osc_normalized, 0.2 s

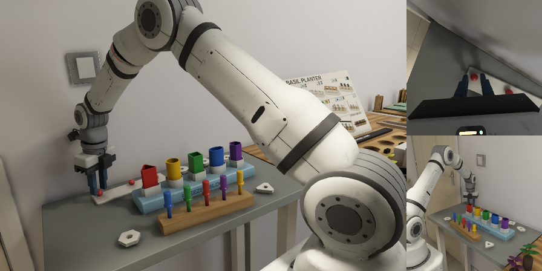R 682 198 34, 11 7 -99, 51 -86 0, 27. Base. Camera -94 346 409, 79 -54 -31, -58 -81 -6

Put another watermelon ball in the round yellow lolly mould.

[0.001, 0.002, -0.039, 0.000, 0.000, 0.000, 0.50, 0.000, 0.000, 0.000]
